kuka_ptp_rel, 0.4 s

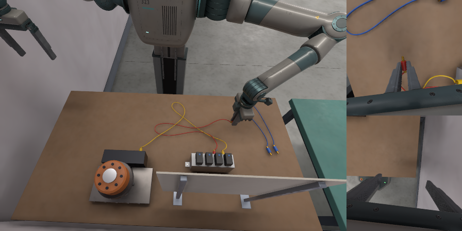R joints 9 104 6 127 111 -93 38, 372 -473 369, 0 0 -100, 0 -100 0, 128. L joints 89 80 -120 130 -112 67 -25, 377 424 63, 0 0 -100, 98 17 0, 14. Torso joints 829. Base. Camera 846 167 817, -52 -8 -85, -16 99 1

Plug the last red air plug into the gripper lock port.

R: PTP_REL {A1 -0.13, A2 0.00, A3 0.03, A4 -0.09, A5 -0.04, A6 0.04, A7 -0.08}
L: PTP_REL {A1 0.11, A2 -3.04, A3 0.82, A4 1.15, A5 0.31, A6 1.21, A7 1.41}
L: GRIP(0.0)
